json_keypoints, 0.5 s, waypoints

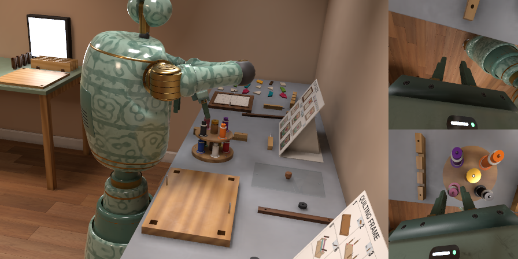R 379 65 167, 29 -9 -95, -31 -95 0, 34. L 338 305 111, -1 0 -100, -58 -82 0, 33. Base. Camera -404 -1430 778, 40 83 -38, 91 -41 6
{"right": {"points": [344.2, 76.4, 281.8, 386.8, 90.6, 167.3, 370.3, 39.5, 167.4]}, "left": {"points": [338.9, 304.2, 230.5, 322.7, 283.1, 110.6, 353.2, 326.3, 110.5]}, "base": [0.0, 0.0, 0.000]}

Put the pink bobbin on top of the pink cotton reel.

{"right": {"points": [387.5, 58.7, 320.4, 422.2, 74.6, 203.5, 411.2, 22.1, 205.4]}, "left": {"points": [338.9, 304.0, 230.6, 322.7, 282.9, 110.6, 353.2, 326.1, 110.6]}, "base": [0.1, 0.1, 0.000]}
